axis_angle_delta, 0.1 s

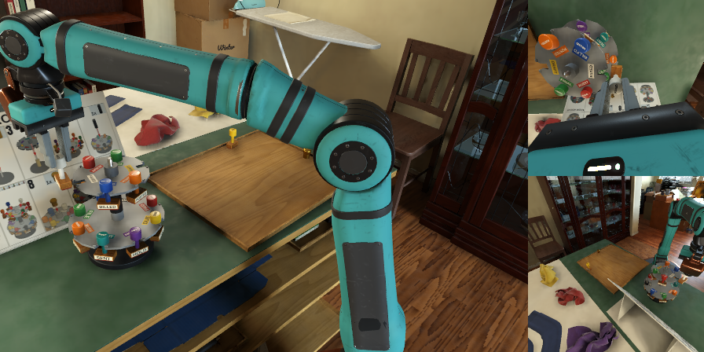R 598 415 1092, -1 0 -100, -26 96 0, 22. Camera -179 600 1523, 62 -58 -53, -65 -76 7

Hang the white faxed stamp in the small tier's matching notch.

position: 0.0 0.3 -3.2; rotation: 0.51 -0.33 0.79 0.6; gripper: 0.0
